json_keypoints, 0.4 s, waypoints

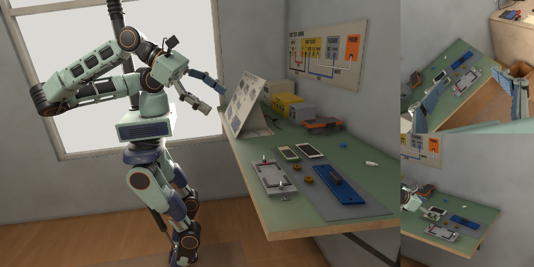R 272 -345 295, 74 -24 -63, -44 -88 -18, 114. Base. Camera 232 -957 436, -2 93 -36, 99 -3 -12
{"arm": {"points": [183.3, -315.7, 370.7, 301.8, -286.2, 307.6, 242.2, -403.9, 283.2]}, "base": [0.0, 0.0, 0.000]}

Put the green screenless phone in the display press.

{"arm": {"points": [272.0, -281.9, 349.2, 380.2, -286.8, 273.7, 305.9, -365.6, 252.8]}, "base": [-0.2, 0.1, 0.000]}
